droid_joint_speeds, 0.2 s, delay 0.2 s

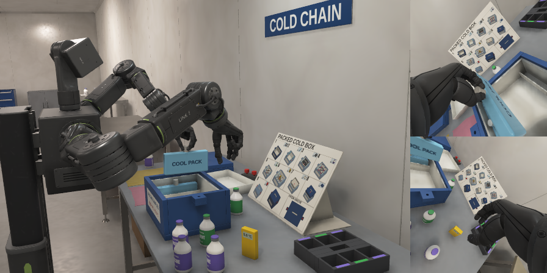R joints 144 88 -121 118 102 -72 2, 432 -339 313, 1 0 -100, 87 50 0, 34, tips 13 16 105, 20 63 105, 5 62 105, -9 34 55, -18 33 50. L joints 131 30 -115 129 77 -68 96, 438 51 265, 1 1 -100, -100 7 -1, 9, tips 10 -29 103, 19 -46 104, 5 -54 105, -8 -36 47, -18 -35 43. Torso joints 723. Base. Camera 40 -1280 563, 33 93 -18, 94 -34 -4

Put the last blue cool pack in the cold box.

[0.00, 0.00, 0.00, 0.00, 0.00, 0.00, 0.00, 0.58, 0.000, 0.000, 0.000, 0.000, 0.000, 0.000, 0.000, 0.000, 0.000, 0.000, 0.000, 0.000, 0.000, 0.000, 0.000, -0.08, -0.35, 0.14, -0.16, 0.02, -0.03, 0.08, 1.00, 0.000, 0.000, 0.000, 0.000, 0.000, 0.000, 0.000, 0.000, 0.000, 0.000, 0.000, 0.000, 0.000, 0.000, 0.000, 0.000, 0.000, 0.000, 0.00]
